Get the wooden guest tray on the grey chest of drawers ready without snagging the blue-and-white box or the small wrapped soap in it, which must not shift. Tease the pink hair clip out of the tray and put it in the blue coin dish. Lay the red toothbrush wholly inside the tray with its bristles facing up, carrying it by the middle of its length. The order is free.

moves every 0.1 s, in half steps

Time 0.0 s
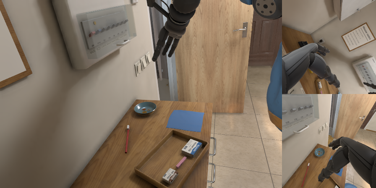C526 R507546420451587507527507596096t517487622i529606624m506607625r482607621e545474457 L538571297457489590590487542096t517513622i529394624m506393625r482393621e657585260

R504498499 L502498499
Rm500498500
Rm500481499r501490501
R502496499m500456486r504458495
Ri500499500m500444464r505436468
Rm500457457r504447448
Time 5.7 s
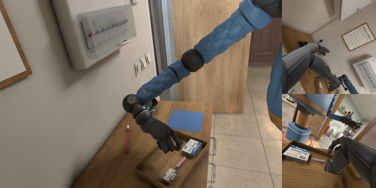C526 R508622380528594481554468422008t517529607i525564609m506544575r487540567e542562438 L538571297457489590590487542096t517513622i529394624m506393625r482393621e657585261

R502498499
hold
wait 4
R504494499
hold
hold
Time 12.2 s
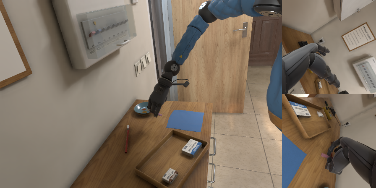C526 R496620440466593514455496411000t517536607i525554609m506545564r486542557e572524483 L538571297457489590590487542096t517513622i529394624m506393625r482393621e657585260

R483496554489530482500e525534502
R483496554489528480500t502504499i500495497m500500501r500500501e520532499
R483496554487526481500t502502500i500496498m500500503r500500502
R484496556485528483500m500499504r500499503
R482500558485530483500
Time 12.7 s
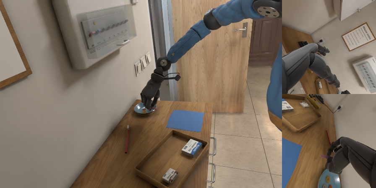C526 R492620455486599509432497427000t517535607i525554609m506544566r487542558e576532483 L538571297457489590590487542096t517513622i529394624m506393625r482393621e657585260

R481502563486530485500m500499503r500499503
R480510567487528489500t501505498i500497498
R481518569490528492500i500497499
R481524563493526496500
R487526553495522497500t500503499i500497499m500501499r500500499
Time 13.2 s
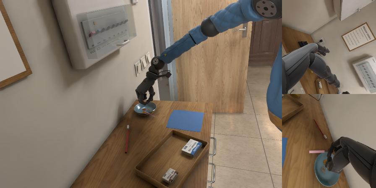C526 R486624473497600499415497448000t518538606i524550607m506543569r487541561e572540479 L538571297457489590590487542096t517513622i529394624m506393625r482393621e657585260

R495516528t500504499i500496499
Rt500505498i500496498m500501498
R502496499t501505498i500495498m500500498r500501498
Rt501506497m500500498
Rt500501500i500499500m500500497r500501497
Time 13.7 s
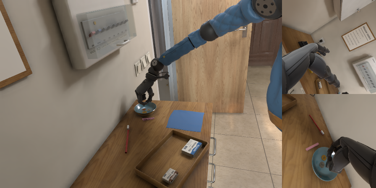C526 R485627477498600498412497452000t517539607i524549608m506544567r487542559e571543477 L538571297457489590590487542096t517513622i529394624m506393625r482393621e657585260

R503496495t500499500i500501500r500500499
R501498481501500502500t500496501i501505501m500500502r500499502
R499500465502500506500t500492501i501511501m500500506r500499505
R498502451504502509500t500491501i501513501m500501507r500499505
R496504437505502513500m500500506r500500506
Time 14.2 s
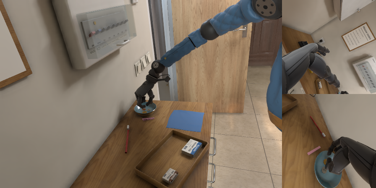C526 R484628470494600500412495453003t517532608i525559609m506545570r487541562e572541478 L538571297457489590590487542096t517513622i529394624m506393625r482393621e657585260

R494510427506500515500t500497500m500499505r500499505
R495520433505500513500
R497532455
R500538477
R502532491
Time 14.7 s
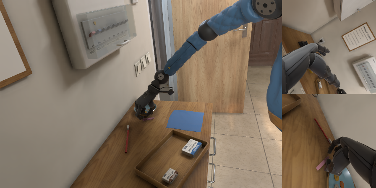C526 R482635456486599503413489453008t517529608i525564609m506543575r487540567e569543476 L538571297457489590590487542096t517513622i529394624m506393625r482393621e657585260

R505520495
R507506494
R513504493
R516504492t501498502
R520504489t501497502
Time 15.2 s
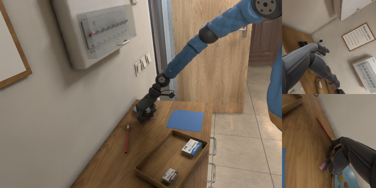C526 R483637455485599503413489453006t517531606i525564609m506543575r487540567e569545476 L538571297457489590590487542096t517513622i529394624m506393625r482393621e657585260

R519502487
R521502486t501496502
R521502486
R521500486
R521498484t500497502
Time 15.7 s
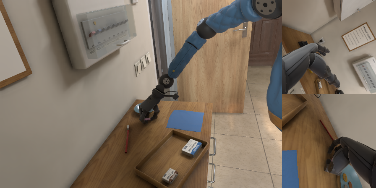C526 R488638451486599503413489453009t518528608i525564609m506543575r487540567e567539477 L538571297457489590590487542096t517513622i529394624m506393625r482393621e657585260

R519496485t500500501
R516496490t499501500
R514494492t500502499
R509488494500498500500
R504486491500494500500t500501499
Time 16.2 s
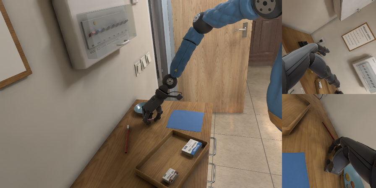C526 R491637449486599503413489452009t517528608i525564609m506543575r487540567e563533478 L538571297457489590590487542096t517513622i529394624m506393625r482393621e657585260

R501490487498490499500
R501492498498492499500e551548505
R505494513500494500500e550546503
R504492509500494500500e539538498
R502492501499486498500e535546491
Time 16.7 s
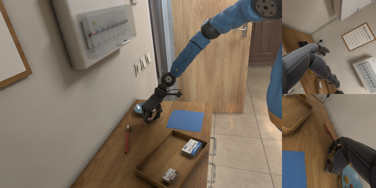C526 R491636449487599501417489446008t517529608i526564609m506543575r487540567e573542478 L538571297457489590590487542096t517513622i529394624m506393625r482393621e657585260

R500490500499476498500e527550485
R501490502498470499500
R502490499497468497500
R502490499497466497500
R502488499495466497500
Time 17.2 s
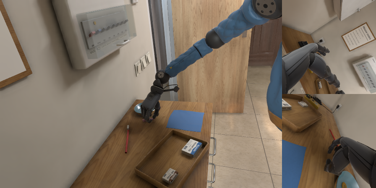C526 R491634449490599496434490426008t517529608i525564609m506543575r487540567e576552474 L538571297457489590590487542096t517513622i529394624m506393625r482393621e657585260

R504490501495466497500
R506492500497466497500
R506492500499466496500
R507494502497466497500
R507494502497466497500
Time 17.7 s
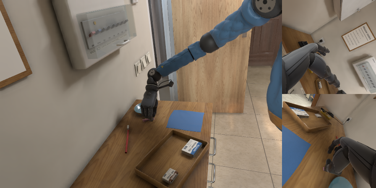C526 R492633449495599490461489409008t517529608i525564609m506543575r487540567e568554469 L538571297457489590590487542096t517513622i529394624m506393625r482393621e657585260

R509496502497468497500
R509496502497472497500
R508496500499476496500
R508496500499482498500
R506498500499488498500
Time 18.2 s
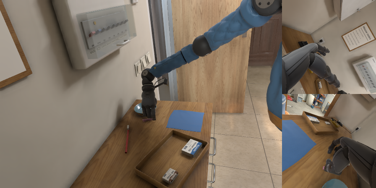C526 R494633450501599487484487402008t517529608i526564609m506543575r487540567e559555464 L538571297457489590590487542096t517513622i529394624m506393625r482393621e657585260

R506498500499492498500
hold
hold
R501498502502506501500t500498500i500501500
R499496504503512503500t500493500i501507500
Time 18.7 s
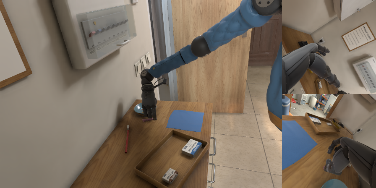C526 R494633450501599487486488402008t517529608i526564609m506543575r487540567e558555463 L538571297457489590590487542096t517513622i529394624m506393625r482393621e657585260

R497494505503520505500t500490500i501510500
R495494505506526507500t500491500
R493494506508530508500
R493494506509532510500
R493494506507534511500e544494526
